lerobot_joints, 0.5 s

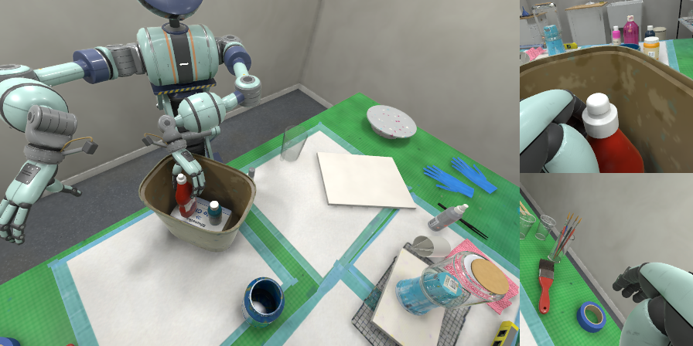R joints 109 54 -95 82 55 -86 70, 664 -454 1120, 11 -12 -99, 70 -69 16, 96, tips 15 -25 115, 21 119 116, 4 120 117, -12 120 114. L joints 93 -6 -95 77 -134 90 -47, 615 -148 989, 32 -31 -89, -76 -64 -5, 51, tips 15 -12 125, 20 -78 125, 4 -78 126, -13 -74 122. Torso joints 376. Camera 1086 -181 1661, -52 35 -78, 43 89 11
{"right_j1.pos": 108.5, "right_j2.pos": 54.0, "right_j3.pos": -94.8, "right_j4.pos": 82.0, "right_j5.pos": 55.0, "right_j6.pos": -85.9, "right_j7.pos": 70.3, "right_grip.pos": 100, "right_thumb_x.pos": 15.2, "right_thumb_y.pos": -25.1, "right_thumb_z.pos": 115.2, "right_index_x.pos": 20.9, "right_index_y.pos": 119.1, "right_index_z.pos": 116.1, "right_middle_x.pos": 3.9, "right_middle_y.pos": 119.8, "right_middle_z.pos": 117.2, "right_ring_x.pos": -12.4, "right_ring_y.pos": 119.6, "right_ring_z.pos": 113.5, "left_j1.pos": 92.8, "left_j2.pos": -5.7, "left_j3.pos": -94.7, "left_j4.pos": 77.4, "left_j5.pos": -133.5, "left_j6.pos": 89.8, "left_j7.pos": -46.7, "left_grip.pos": 53, "left_thumb_x.pos": 14.8, "left_thumb_y.pos": -12.3, "left_thumb_z.pos": 124.6, "left_index_x.pos": 19.8, "left_index_y.pos": -78.1, "left_index_z.pos": 125.4, "left_middle_x.pos": 3.7, "left_middle_y.pos": -77.7, "left_middle_z.pos": 125.6, "left_ring_x.pos": -12.6, "left_ring_y.pos": -73.6, "left_ring_z.pos": 122.0, "t1.pos": 375.7}

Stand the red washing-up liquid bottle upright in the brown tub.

{"right_j1.pos": 108.5, "right_j2.pos": 54.0, "right_j3.pos": -94.8, "right_j4.pos": 82.0, "right_j5.pos": 54.9, "right_j6.pos": -86.0, "right_j7.pos": 70.3, "right_grip.pos": 100, "right_thumb_x.pos": 15.3, "right_thumb_y.pos": -25.3, "right_thumb_z.pos": 115.1, "right_index_x.pos": 21.0, "right_index_y.pos": 119.1, "right_index_z.pos": 116.1, "right_middle_x.pos": 4.0, "right_middle_y.pos": 120.1, "right_middle_z.pos": 116.8, "right_ring_x.pos": -12.3, "right_ring_y.pos": 119.6, "right_ring_z.pos": 113.5, "left_j1.pos": 92.8, "left_j2.pos": -5.7, "left_j3.pos": -94.7, "left_j4.pos": 77.4, "left_j5.pos": -133.5, "left_j6.pos": 89.8, "left_j7.pos": -46.7, "left_grip.pos": 70, "left_thumb_x.pos": 14.7, "left_thumb_y.pos": -5.6, "left_thumb_z.pos": 124.6, "left_index_x.pos": 20.8, "left_index_y.pos": -88.1, "left_index_z.pos": 125.4, "left_middle_x.pos": 3.7, "left_middle_y.pos": -87.8, "left_middle_z.pos": 125.6, "left_ring_x.pos": -12.6, "left_ring_y.pos": -87.6, "left_ring_z.pos": 122.0, "t1.pos": 375.8}
